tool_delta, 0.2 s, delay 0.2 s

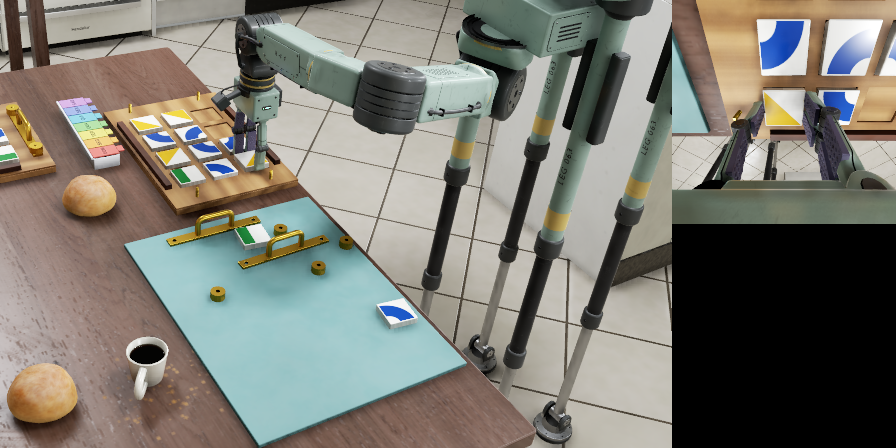R -56 944 1504, 0 100 0, -52 0 85, 49. Base. Camera 986, 7 59 81, 99 -11 0

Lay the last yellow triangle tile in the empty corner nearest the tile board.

R500500504500500500494 B500500500
